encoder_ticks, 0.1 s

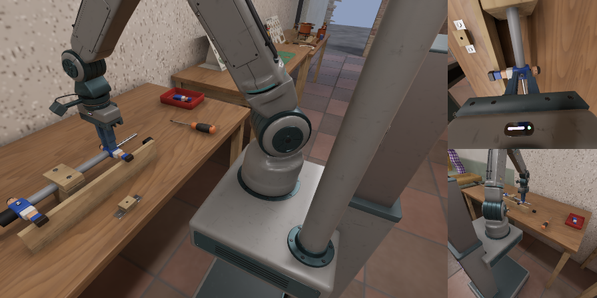R joints -35 26 -23 114 14 42 97, 498 124 95, 1 0 -100, 100 -6 1, 17. Torso joints 492. Base. Camera -29 470 490, 35 -73 -59, -89 -45 3
1653,2343,1787,3343,2209,2529,3153,17,492,0,0,2048

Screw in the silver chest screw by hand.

1720,2333,1869,3342,2157,2525,2868,17,492,0,0,2048
